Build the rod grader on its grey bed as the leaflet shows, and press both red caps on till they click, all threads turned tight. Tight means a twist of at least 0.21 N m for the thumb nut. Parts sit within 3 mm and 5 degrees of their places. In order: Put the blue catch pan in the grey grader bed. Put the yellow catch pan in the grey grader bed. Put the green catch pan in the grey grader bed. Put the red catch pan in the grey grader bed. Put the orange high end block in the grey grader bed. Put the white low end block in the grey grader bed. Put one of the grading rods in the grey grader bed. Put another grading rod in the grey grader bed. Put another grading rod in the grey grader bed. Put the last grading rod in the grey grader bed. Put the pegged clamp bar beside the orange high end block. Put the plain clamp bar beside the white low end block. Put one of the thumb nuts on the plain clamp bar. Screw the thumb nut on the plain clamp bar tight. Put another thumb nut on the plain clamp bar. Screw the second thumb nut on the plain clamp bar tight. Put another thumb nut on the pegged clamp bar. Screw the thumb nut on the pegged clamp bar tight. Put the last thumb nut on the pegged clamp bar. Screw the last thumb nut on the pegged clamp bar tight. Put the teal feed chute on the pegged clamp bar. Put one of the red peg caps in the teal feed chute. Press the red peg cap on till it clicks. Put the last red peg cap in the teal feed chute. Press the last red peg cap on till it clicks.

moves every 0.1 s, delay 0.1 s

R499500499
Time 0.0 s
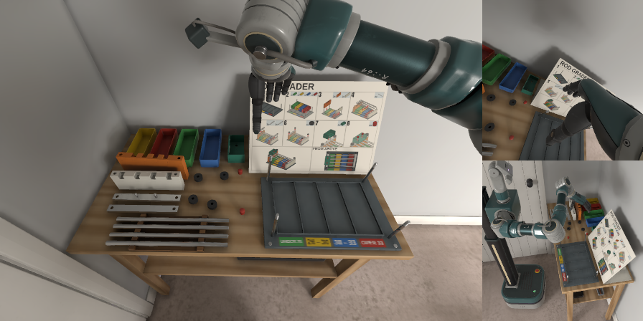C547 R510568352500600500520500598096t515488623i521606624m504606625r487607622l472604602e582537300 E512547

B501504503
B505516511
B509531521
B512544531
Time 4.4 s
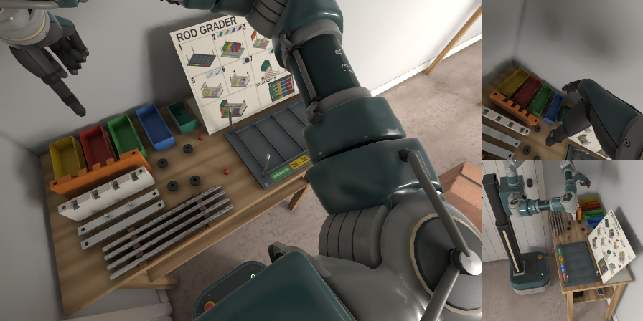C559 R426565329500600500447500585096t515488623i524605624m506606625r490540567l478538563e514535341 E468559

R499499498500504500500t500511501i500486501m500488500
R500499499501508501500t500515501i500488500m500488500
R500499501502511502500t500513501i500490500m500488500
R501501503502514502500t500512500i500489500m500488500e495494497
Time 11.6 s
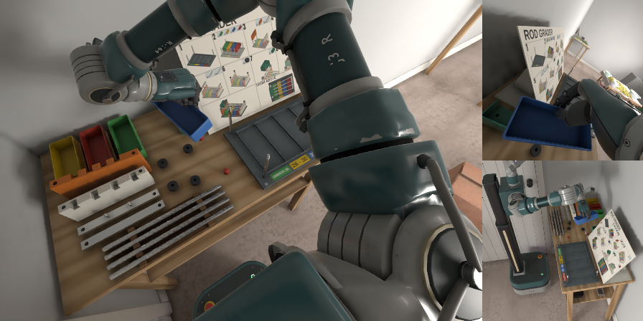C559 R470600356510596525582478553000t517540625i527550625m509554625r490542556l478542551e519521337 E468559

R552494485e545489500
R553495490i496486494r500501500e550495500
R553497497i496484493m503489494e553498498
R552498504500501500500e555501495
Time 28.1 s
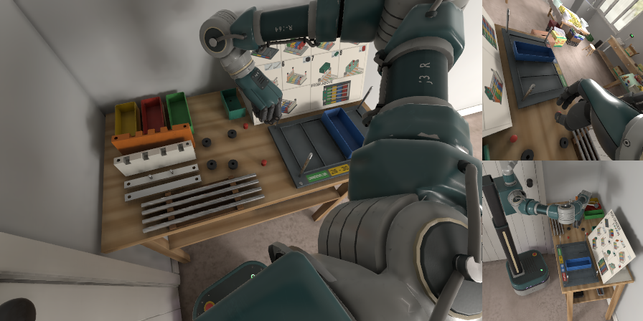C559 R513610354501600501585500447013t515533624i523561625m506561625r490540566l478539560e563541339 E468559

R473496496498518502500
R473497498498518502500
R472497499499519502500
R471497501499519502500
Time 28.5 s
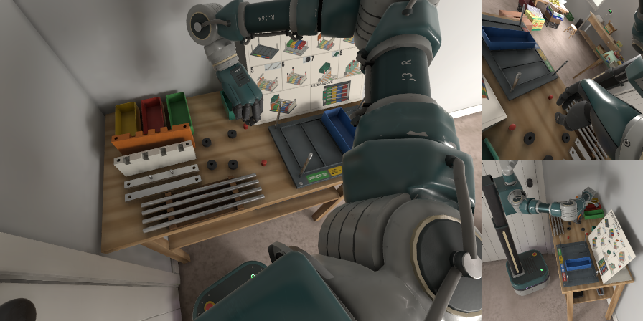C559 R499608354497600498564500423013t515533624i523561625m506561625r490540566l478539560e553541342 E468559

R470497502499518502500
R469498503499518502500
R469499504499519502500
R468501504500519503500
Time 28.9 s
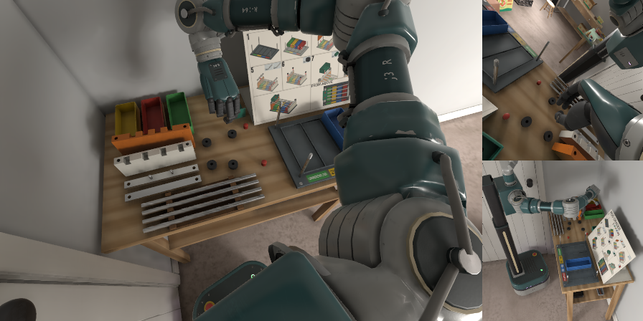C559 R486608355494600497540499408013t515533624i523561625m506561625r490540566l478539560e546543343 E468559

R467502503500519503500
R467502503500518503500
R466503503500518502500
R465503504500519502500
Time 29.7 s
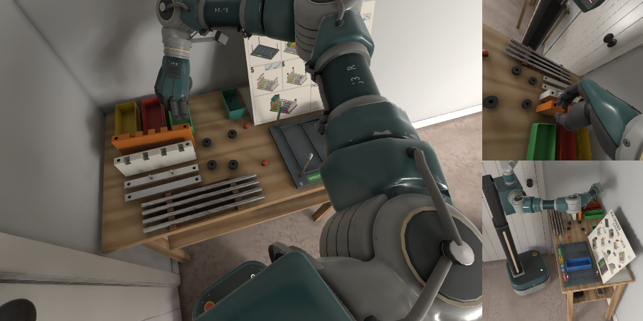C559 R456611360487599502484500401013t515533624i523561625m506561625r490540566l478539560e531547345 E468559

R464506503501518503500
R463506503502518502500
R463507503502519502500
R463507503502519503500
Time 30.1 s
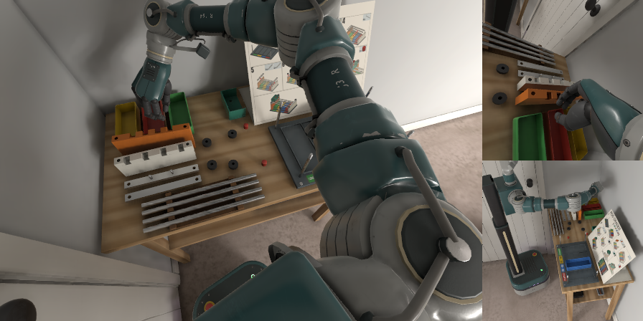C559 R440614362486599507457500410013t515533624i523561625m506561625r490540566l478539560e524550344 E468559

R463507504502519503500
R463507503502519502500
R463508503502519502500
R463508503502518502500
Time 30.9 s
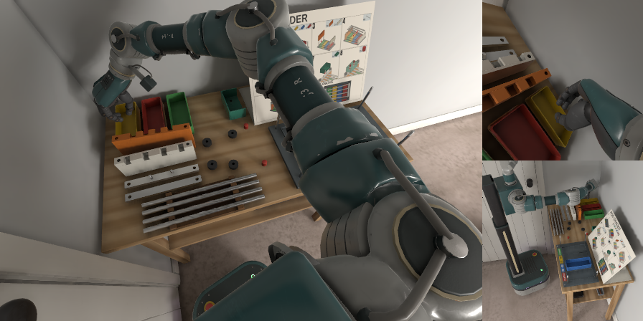C559 R408621366488597519415500447013t515533624i523561625m506561625r490540566l478539560e505552340 E468559

R468509503503517501500
R474509502503515501500
R482508501502512501500
R491507500502507501500
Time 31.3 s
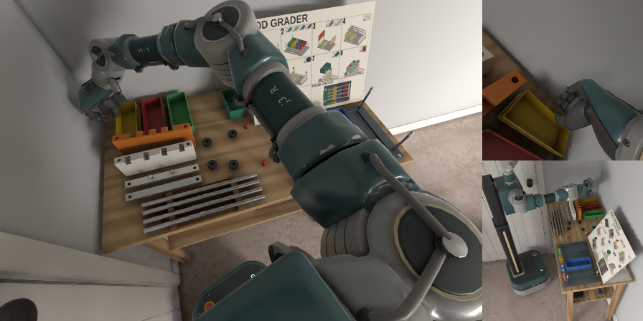C559 R398625367491597523406500466013t515533624i523561625m506561625r490540566l478539560e497553337 E468559

R497506499502504500500
R500504499
R500501498
hold
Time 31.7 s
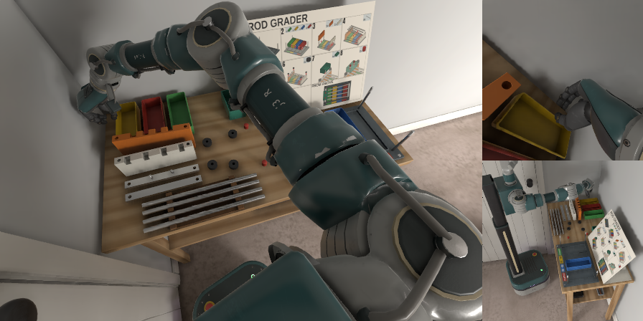C559 R396627368493597525404500471013t515533624i523561625m506561625r490540566l478539560e494553335 E468559

hold
hold
R502502499
R505507500
R506514500
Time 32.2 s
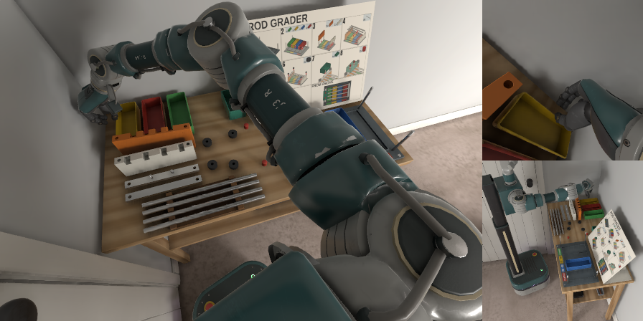C559 R397628368492597525404500471013t515533624i523561625m506561625r490540566l478539560e495554336 E468559

R505519500500499500500
R502517499
R501511498500500500500
R500505498
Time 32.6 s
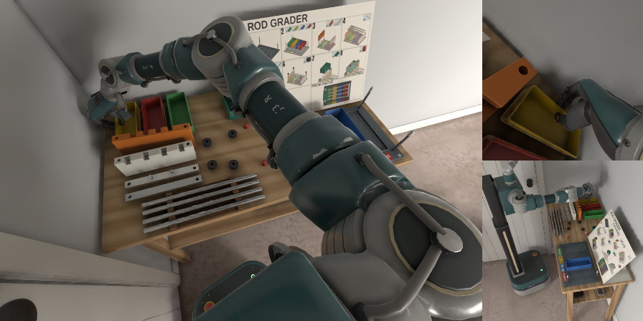C559 R398635368492597525405500470013t515533624i523561625m506561625r490540566l478539560e495558336 E468559

hold
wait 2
Rt500504500i500496500m500496500
hold
Rt500504500i500496500m500496500
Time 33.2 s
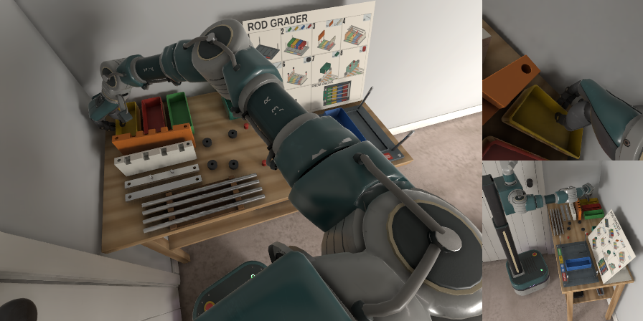C559 R398636368492597525405500470012t515533624i523561625m506560625r490540566l478539560e495559336 E468559

Rt500504500i500495500m500496500
Rt500504500m500496500
Ri500495500m500496500
Rt501500500i500498500m501500500
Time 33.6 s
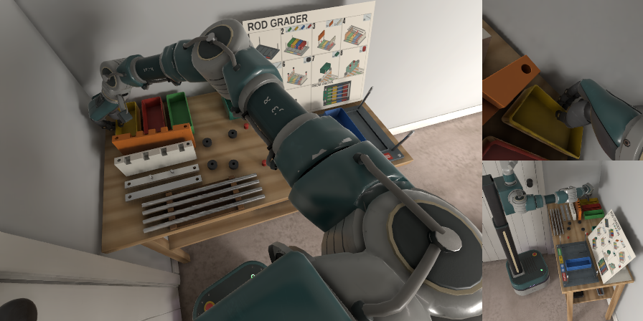C559 R398636368492597525405500470002t515538624i523555625m506555625r490540566l478539560e495559336 E468559

R500500498t501511495i499495497m500495497r500500499l501500499
Rt503523490i498490495m499490494r500500497l501500497
Rt504531484i497486493m498486492
Rt504529486r500500497
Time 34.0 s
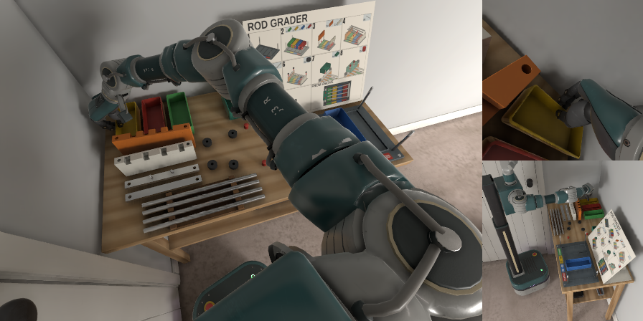C559 R398636368492597525405500470000t515540623i524553625m506553624r490540564l479539558e495559336 E468559

Rt504528486r500500497l501500498
Rl501501498
Rr500500497l501501498
Rr500501497l500500498
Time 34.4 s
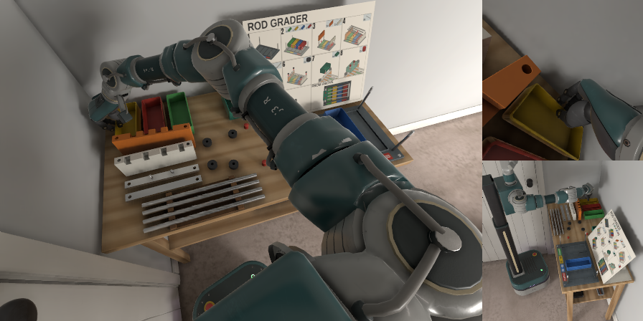C559 R398636368492597525405500470000t515540623i525553625m502552624r490540561l479540555e495559336 E468559

R500495499
R500489499t503528486i495486494r500501497l500500498
R502479499
R505466500
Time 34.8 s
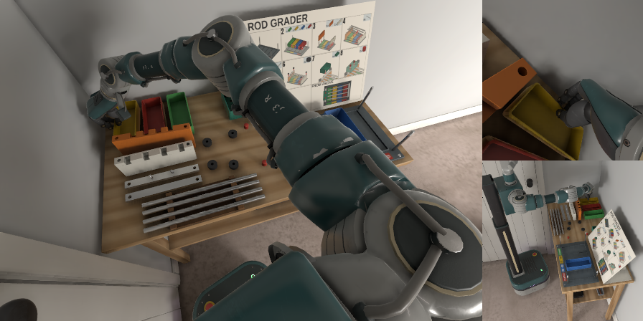C559 R398633368492597525405500470000t515541623i522554625m502551624r490541558l479540553e495557336 E468559

R512457504i499483492r500501499l500501499
R522456509
R533462514
R540471517t499528486r499501499l500501499
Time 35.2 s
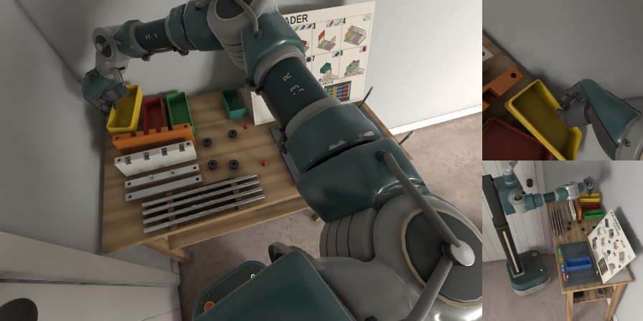C559 R406616372492596525405500470000t517541623i523554625m502550623r490541557l478541552e503546339 E468559

R546479513
R550484506
R552486500
R552487495e548484500
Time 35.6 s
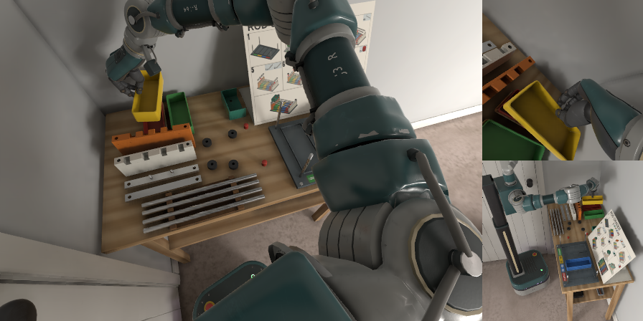C559 R429606377492596525405500470000t517540623i523554625m502550623r490542556l478542551e527536343 E468559

R552488491t498528486r500501500
R552489489
R552491487
R551491486499500499500e552502489
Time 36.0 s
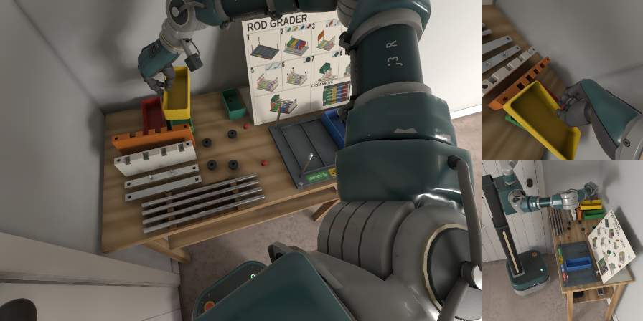C559 R451602373492596525405500470000t516540623i523554625m502550623r490543556l478542551e550530340 E468559

R551491485t497528486e554511487
R551491485e555518484
R552492484
R552492485
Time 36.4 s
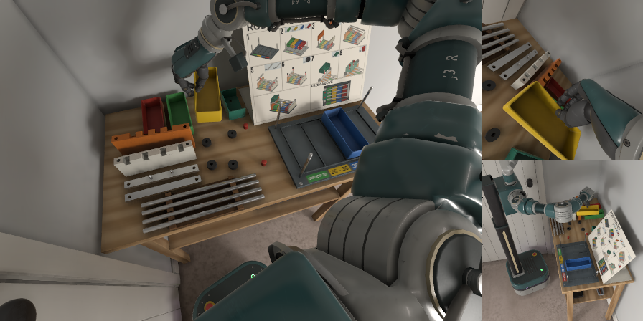C559 R471599368492596525405500470000t516540623i523554625m502550623r490543556l478542551e567534335 E468559

R551493485t496528486i496483492m503489494
R552495486e546529470
R553497487m502490494
R553498488t496530485i493487493m499492496
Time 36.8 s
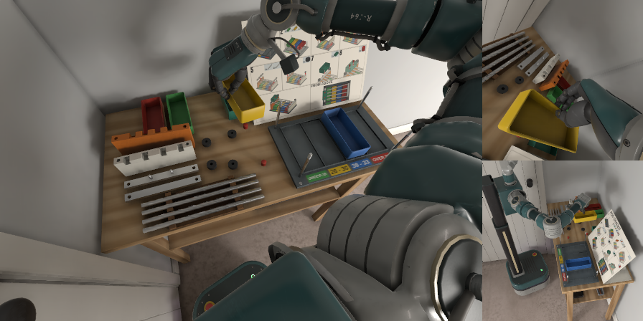C559 R494596362492596525404500470000t516539624i527550624m508552624r490543556l478542551e589543323 E468559

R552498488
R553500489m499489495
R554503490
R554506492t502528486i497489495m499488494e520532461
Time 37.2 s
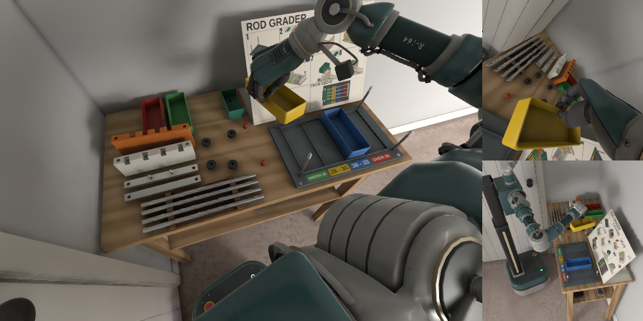C559 R519596357492597525404500471000t511540623i523550624m505555625r490543556l478542551e606560303 E468559

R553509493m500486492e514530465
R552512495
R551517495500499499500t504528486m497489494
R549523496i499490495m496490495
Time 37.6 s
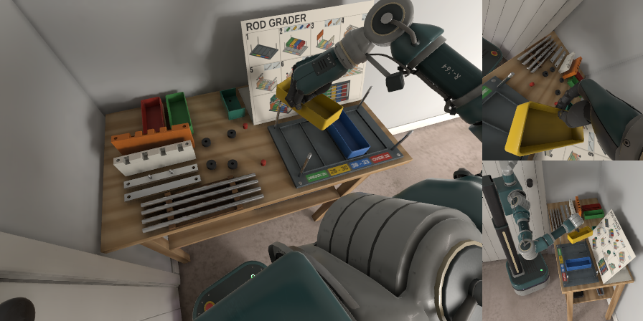C559 R542602355492596525405500470000t510541623i521550624m509554625r490543556l478542551e611571288 E468559

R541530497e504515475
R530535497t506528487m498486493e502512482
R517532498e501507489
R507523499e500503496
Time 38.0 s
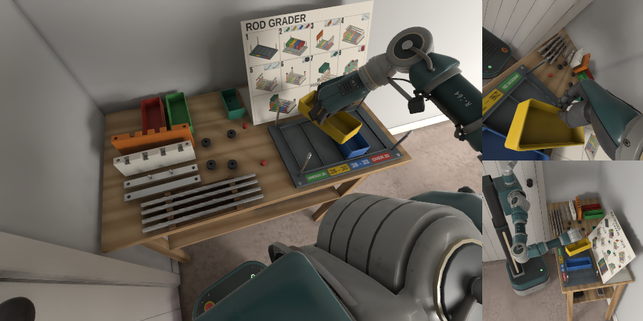C559 R555614354492597525405500470000t510541623i523550624m506555625r490543556l478542551e612575280 E468559

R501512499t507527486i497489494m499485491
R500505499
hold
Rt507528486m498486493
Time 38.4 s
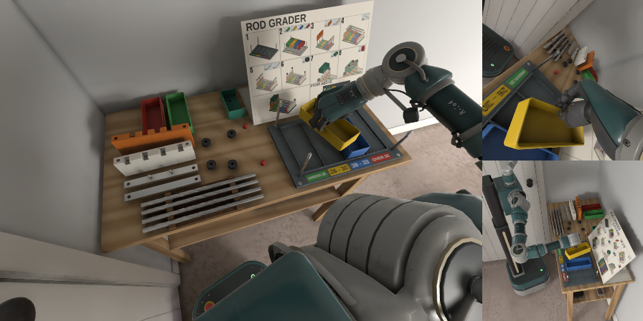C559 R556619354493597525405501470000t511541623i523550624m508555625r490543556l478542551e612576278 E468559

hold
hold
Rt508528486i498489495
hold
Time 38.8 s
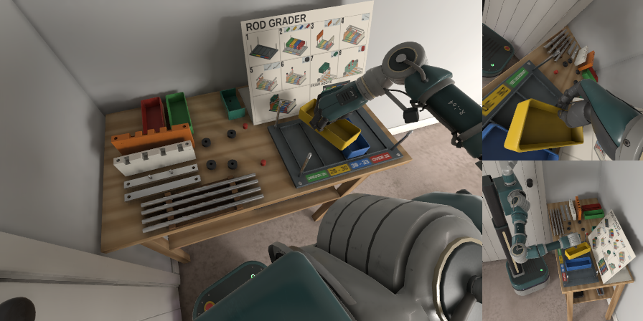C559 R556619354493597525405501470000t511541623i523550624m510555625r490543556l478542551e612576278 E468559

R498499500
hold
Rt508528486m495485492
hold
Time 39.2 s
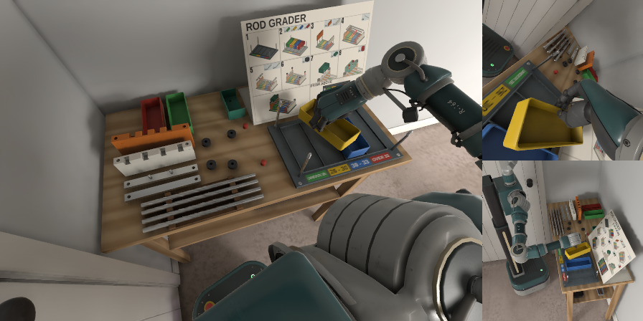C559 R556619355493597525405501470000t512541623i525550624m510555625r490543556l478542551e612576279 E468559

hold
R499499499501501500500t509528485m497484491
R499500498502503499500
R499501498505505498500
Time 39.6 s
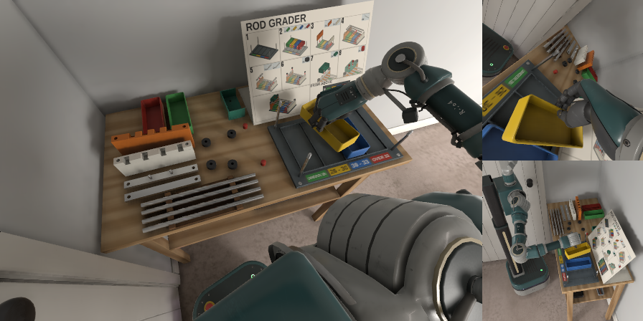C559 R556619354493596526404501471000t513541623i525550624m505554625r490543556l478542551e612576278 E468559

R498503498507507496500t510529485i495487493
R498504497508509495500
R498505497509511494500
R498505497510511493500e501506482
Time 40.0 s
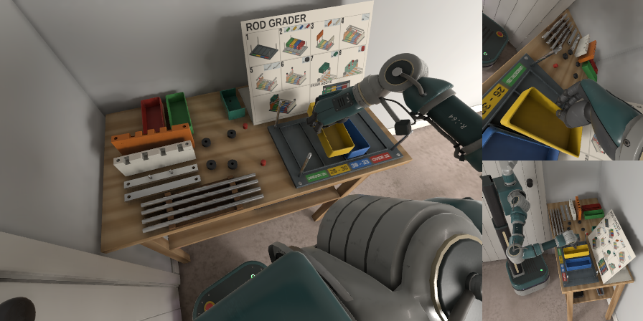C559 R556621354503593535402509483000t515540623i525552624m503552624r490543556l478542551e613578273 E468559

R497504497510510493500e500506484
R497503498508509494500t507530485i494485493
R497505498507507494500
R498510498506504494500
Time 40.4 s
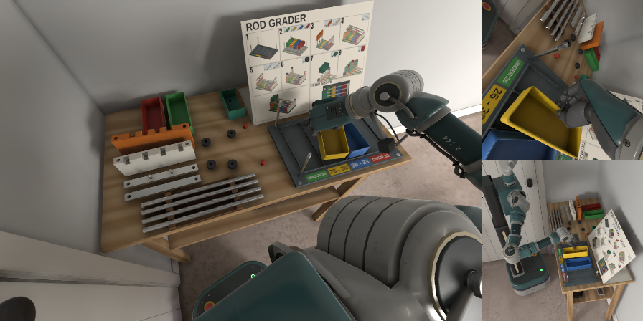C559 R556623354517587546402520499000t515540623i525552624m503552624r490543556l478542551e613579267 E468559

R498513499506501494500
R498514500505500494500
R499514500504500495500
R499513500e499503500
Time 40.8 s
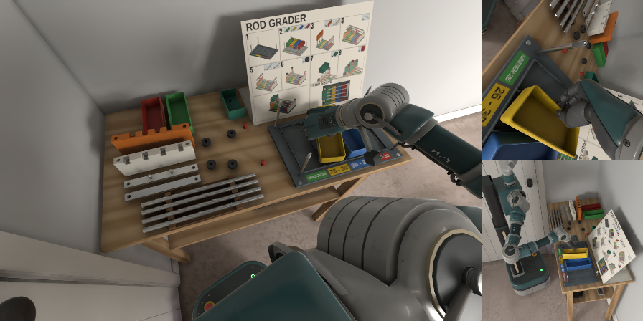C559 R556628355526581552404529503000t515540623i525552624m503552624r490543556l478542551e614578266 E468559

R499511499i495484492m502486491e499504499
R500508499e499502499
R501506498i496485493e500501497
R500503496t509528486i501488494m499485491e499501498
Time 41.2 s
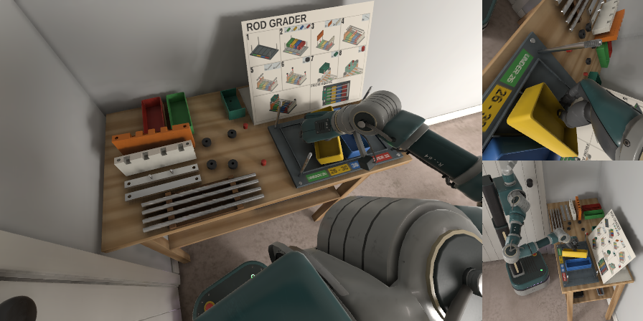C559 R556632355527580553405530503000t513541623i518552624m507554625r490543556l478542551e614579266 E468559

R498503495e499502498
R499503497498500502500
R501503500496500505500t509527487i497486494m499483490
R503503501495500506500i496485493m499483489
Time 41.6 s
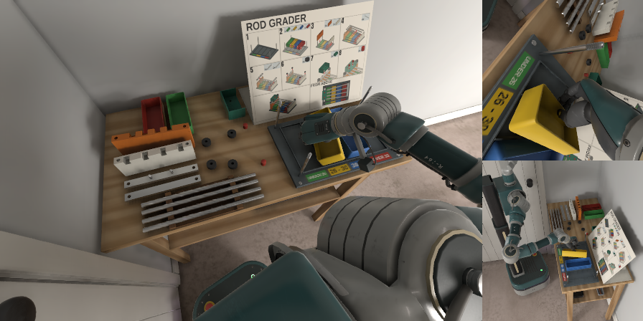C559 R555632354525582552404528503000t513542623i524552624m506555626r490543556l478542551e614579265 E468559

R503503502496500505500
R502502502497500504500t510525487i501487494m498482489
R501501501499500502500
hold
